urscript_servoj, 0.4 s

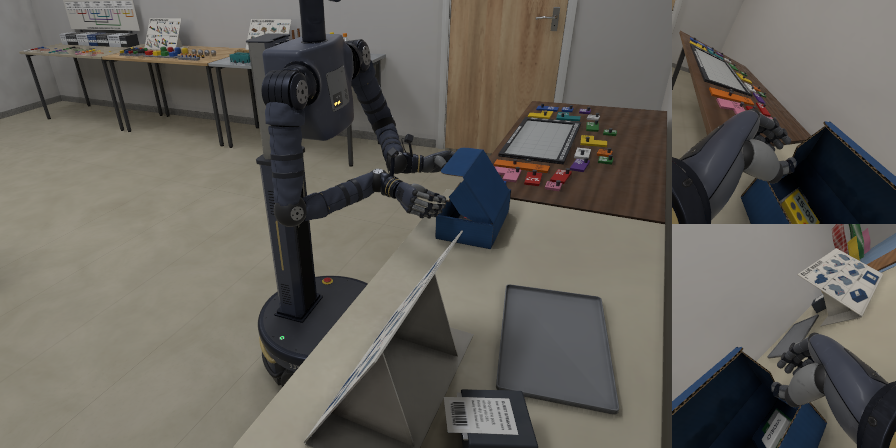R joints 1 16 -56 107 -75 -82 160, 472 -92 872, 95 22 -21, 26 -95 17, 23, tips 15 28 125, 21 66 126, 4 65 126, -12 66 122, -27 67 110. L joints 7 33 -61 113 -64 -82 167, 482 155 872, 93 -29 -22, -32 -93 -17, 22, tips 15 -29 124, 21 -65 125, 4 -66 125, -13 -65 121, -28 -68 109. Torso joints 699. Base. Camera 803 -1411 1543, -40 78 -48, 90 43 -6
servoj([0.0255, 0.2769, -0.9785, 1.8672, -1.3123, -1.4261, 2.7878]) # right
rq_move(195) # right
set_thumb([0.015, 0.028, 0.125]) # right
set_index([0.021, 0.066, 0.126]) # right
set_middle([0.004, 0.065, 0.126]) # right
set_ring([-0.012, 0.066, 0.122]) # right
set_little([-0.027, 0.067, 0.110]) # right
servoj([0.1273, 0.5679, -1.0638, 1.9701, -1.1248, -1.4330, 2.9140]) # left
rq_move(197) # left
set_thumb([0.015, -0.029, 0.124]) # left
set_index([0.021, -0.065, 0.125]) # left
set_middle([0.004, -0.066, 0.125]) # left
set_ring([-0.013, -0.065, 0.121]) # left
set_little([-0.028, -0.068, 0.109]) # left
set_torso([0.699])
set_base([0.000, 0.000, 0.0000])

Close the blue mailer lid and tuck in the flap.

servoj([0.0142, 0.5148, -1.0406, 1.9949, -1.3274, -1.3168, 2.6968]) # right
rq_move(63) # right
set_thumb([0.015, -0.001, 0.125]) # right
set_index([0.021, 0.094, 0.126]) # right
set_middle([0.004, 0.092, 0.126]) # right
set_ring([-0.012, 0.090, 0.123]) # right
set_little([-0.028, 0.092, 0.108]) # right
servoj([0.1307, 0.7531, -1.1076, 2.0912, -1.1533, -1.3742, 2.7462]) # left
set_thumb([0.015, -0.029, 0.125]) # left
set_index([0.022, -0.065, 0.125]) # left
set_torso([0.698])
set_base([0.000, 0.000, -0.0001])
